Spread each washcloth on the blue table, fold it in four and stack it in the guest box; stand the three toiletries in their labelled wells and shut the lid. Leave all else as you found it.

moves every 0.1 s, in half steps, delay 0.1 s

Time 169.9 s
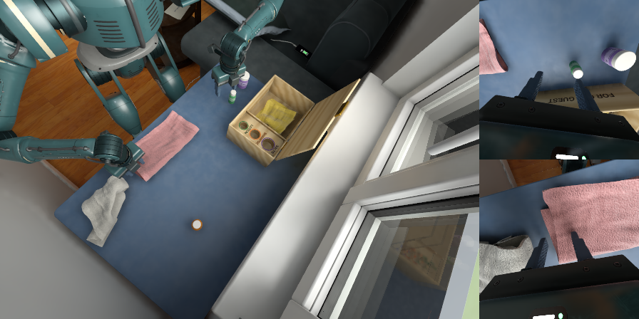C570 R441707304504600505561493579046e364660303 L519682377500600500584500554061e555628443

R501514504
hold
hold
R500504500501500502490
R500504500501500502490
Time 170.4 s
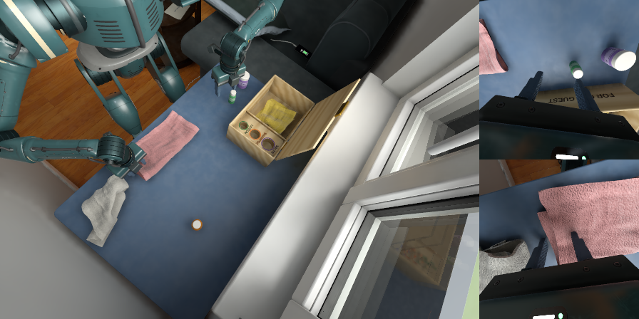C570 R442710304505600506561493579046e365660303 L519682377500600500584500554061e555628443

R500504500498500501496
R499504498498500501503
R497504500498500501492
R498504501498500501490
R500504503500500500490
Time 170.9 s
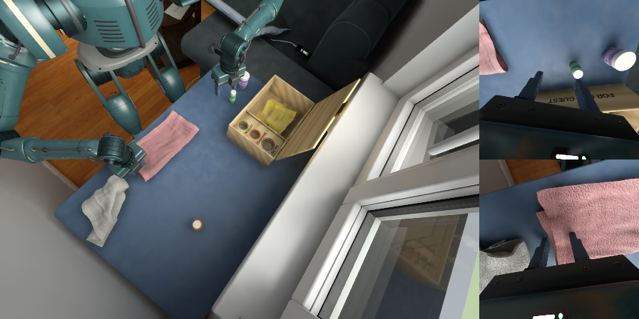C570 R442709305505600506560493579034e365660303 L519682377500600500584500554061e555628443

R500504500500500500494
R500504500498500501490
R500504500
R500504500500500503491
R501504502
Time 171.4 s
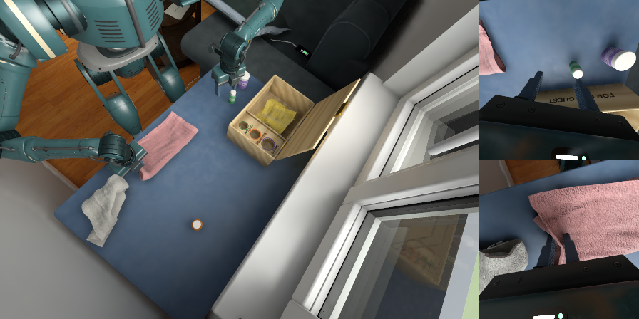C570 R442709305505600506560493579015e365661303 L519682377500600500584500554061e555628443

R500504500498500501495
R500506503
R500506503
hold
hold
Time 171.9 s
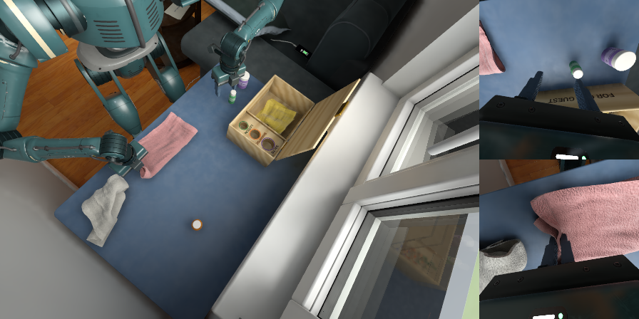C570 R443709305504600505560493579008e366661303 L519682377500600500584500554061e555628443

R500506503
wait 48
R503488507500500503500
R508468514498500504500
R513452520497500503500
R516442523495500504500e534486478
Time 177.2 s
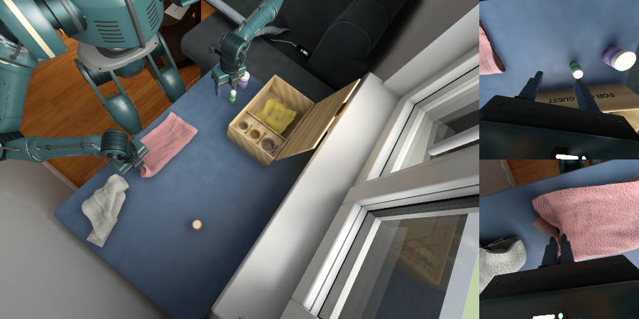C570 R444705307503600504560495580007e369661302 L519682377500600500584500554061e555628443

R520444525495500504500e542474469
R524450530495500504500e548468467
R526458536495500504500e556468470
R531462539495500504500e561468471
R533468540495500504500e565468476 Le500494500
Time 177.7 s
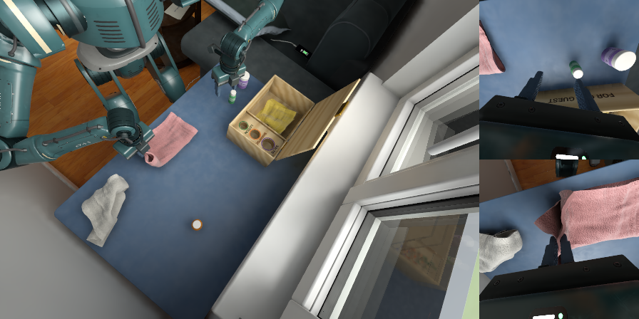C570 R450691315499600499561501580007e383653294 L519682377500600500584500554061e555628443

R534474545495500504500e569466480
R535480546495500504500e576464485
R538488547495500504500e575464488
R538496547497500505500e577464494
R537502550497500505500e576464498
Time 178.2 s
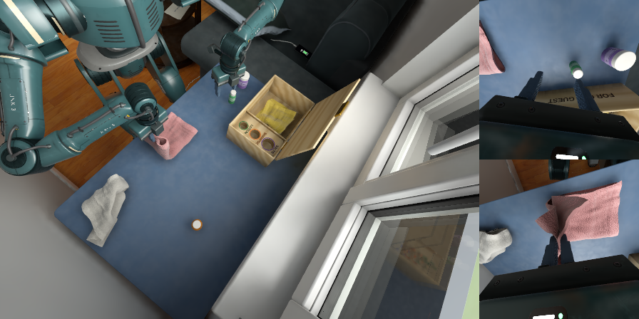C570 R460686327496600494560508579007e403644290 L519682377500600500584500554061e555627443

R538508547497500503500e573464505
R536512545497500503500e572462509
R534520542495500504500e568472514
R531526542495500504500e563494524
R527532537494500502500
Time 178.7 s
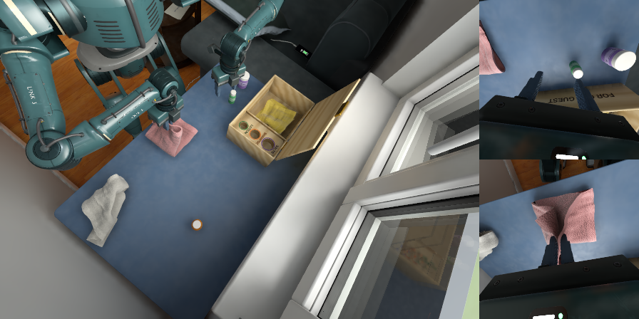C570 R469689339492599490560513579007e422637293 L519682377500600500584500554061e555627443

R525534531494500502500
R520536525497500503500
R515536519497500503500
R510536512497500503500
R509534511497500503500
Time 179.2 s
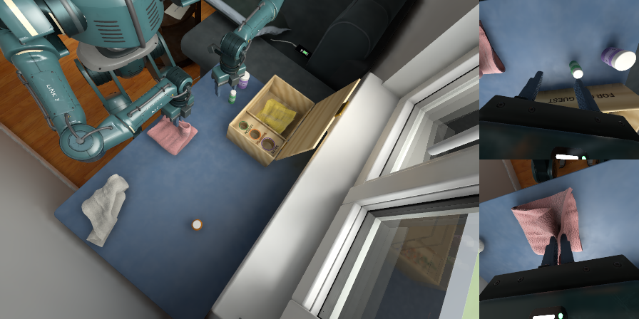C570 R475699346489598486560518578007e430642300 L519682377500600500584500554061e555627443

R508530509497500503500
R506522508
R504512505498500501500
R501504502
hold
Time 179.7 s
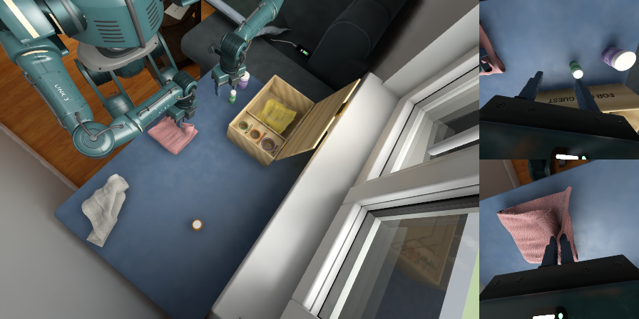C570 R476704348487598484559521578007e433644302 L519682377500600500584500554061e555627443

hold
R503500503
R505500506500500500506
R506500511503500497500
R506498511506500495515
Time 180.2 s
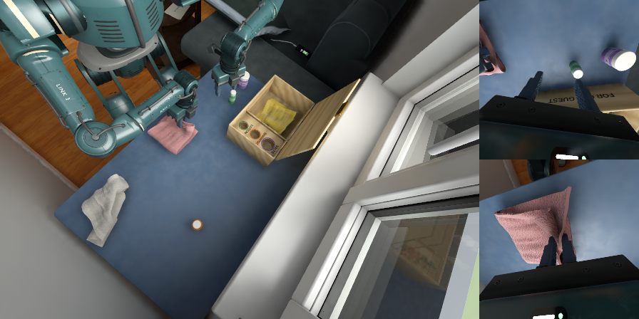C570 R477704350488598485560520578013e433645303 L519682377500600500584500554061e555627443

R504498512509500492500
R504498515512500490518
R507498518514500489500
R507496518512500490506
R506492521509500492500
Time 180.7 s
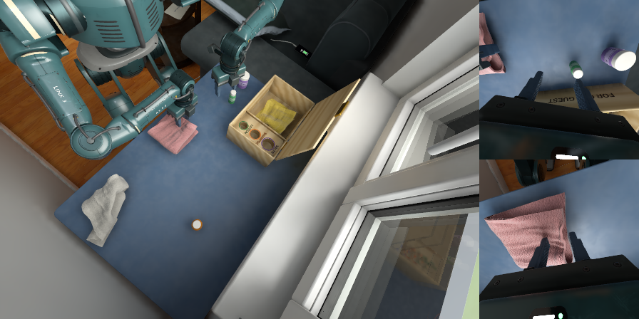C570 R479704354496600495561506579042e430647301 L519682377500600500584500554061e555627443

R508490522508500494500
R506486521506498495500
R504482515
R498470504502500499500e505482493
R492458493503500500503
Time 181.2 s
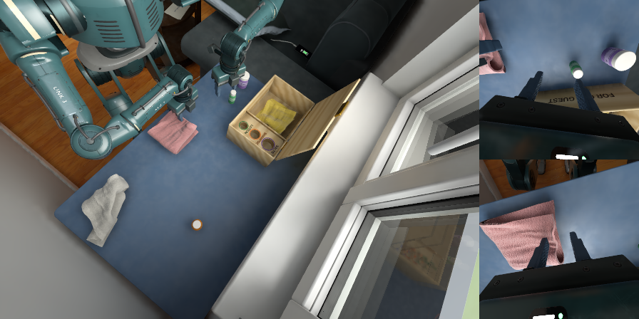C570 R480699358500600500560500580042e431646301 L519683377500600500584500554061e555627443

R490452488
R490458488500500500500
R492476491
R497492497
hold
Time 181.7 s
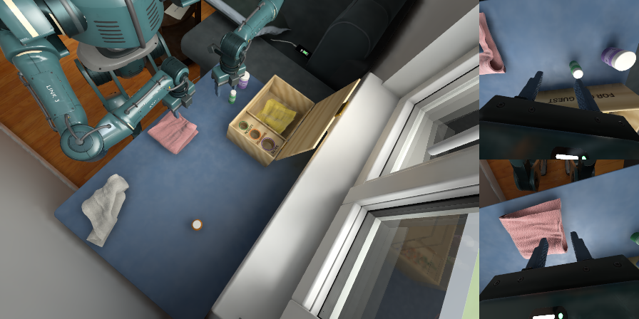C570 R478690355500600500560500580045e429641298 L519682377500600500584500554061e555627443

hold
hold
R493496485496510501500 L491500492500496500500
R485494469494520502497 L482500487502494499500
R476492455494526502500 L474502480502492499500
R471490449493528503500 L470502475502492499500
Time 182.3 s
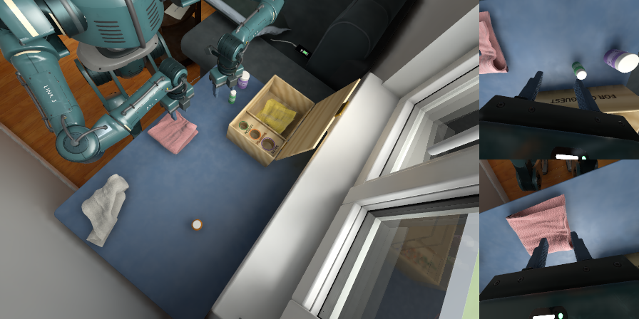C570 R475689350499600497570503572042e425640296 L515683374501600501582499557061e556628438

R470486440490528503500 L466502471502492499500
R466486435490530503500e453478474 L462502469502490499500
R464486429490532503500e449458469 L458502467503490497500
R461486426490532503500e445454470 L457502465503490497500
R460488425491532505500e442466475 L456502464502492499500
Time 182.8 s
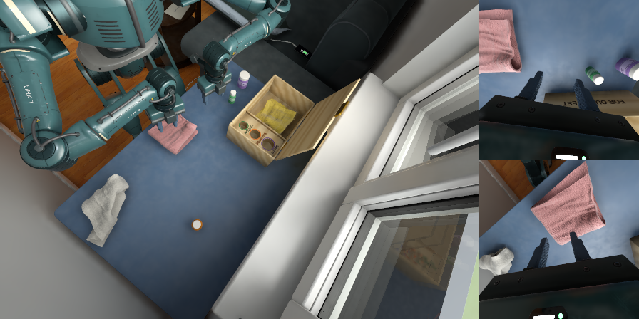C570 R466686332494599489587511549042e412633289 L505683366502600503577496564061e554631421

R463488425493530503500e443480484 L457502465500492497500
R464490426490530503500 L460502466500492497500
R465492428490532503497 L460502466502492499500
R468496428487530500500 L461506467502492499500
R471498426486528498500 L461508467502494499500e475502446
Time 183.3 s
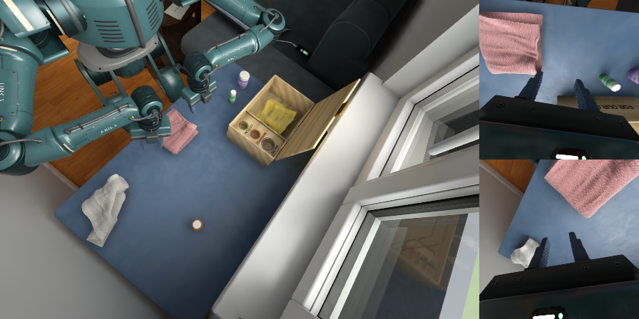C570 R456683312487598482596516521039e397629285 L493684357504600505571494570061e548633404

R471498423483530498500 L458510464502494499500
R470496419483530498500 L457512463502494499500
R471498416483530498500 L457516463502494499500
R472498415482530497500 L456518461500494497500
R473498412482530497500 L456520461500496497500
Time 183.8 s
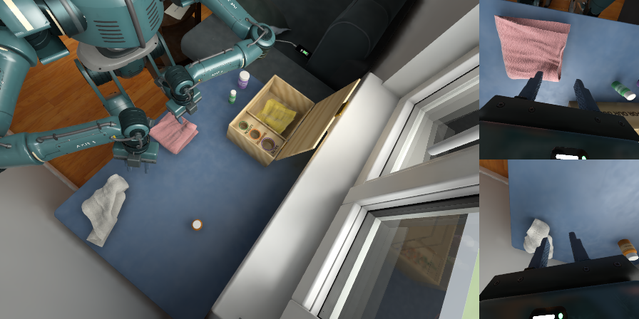C570 R448683290483594471598515491039e386627285 L482688347505600507567491574061e538635390

R474496413483530495497e470486501 L456522461502496499500
R473496416485530497500 L459522461502494499500
R475496418483530498500 L460522463500494497500
R476498422483530498500 L462520466500496497500
R478498428485528497500 L464520468502496499500
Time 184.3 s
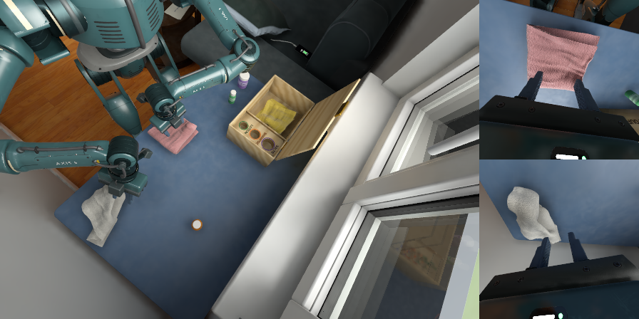C570 R441682268476590463592509461036e380625285 L470693337507599509564489576061e526639378

R481498435485526497500 L466518471502496499500e459502471
R482498443485526497500 L470516475502496499500
R485498453486524498500 L475512479502496499500
R488498463487520497500 L482510484502496499500
R495498478493512498500 L490504490
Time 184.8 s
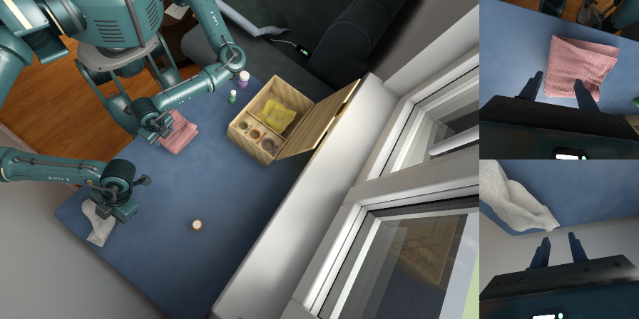C570 R437682253469585458581501441036e380625285 L463697331508599511560486579061e517640372

R498498491497504500500
hold
hold
L500512500
L501524502
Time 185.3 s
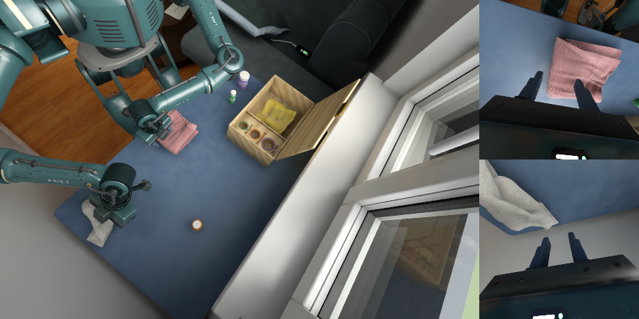C570 R436682252468585458580500439036e380625285 L462698330508599511560486579061e516640372

L501534502
L501536502
L501534502
L501528502
L501516502
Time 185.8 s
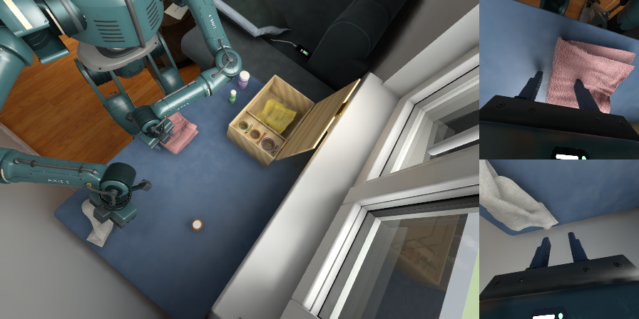C570 R436682252468585458580500440036e380625285 L463707331508599511560486579061e515645373

hold
hold
L501504502500500500493
hold
hold
L500502500
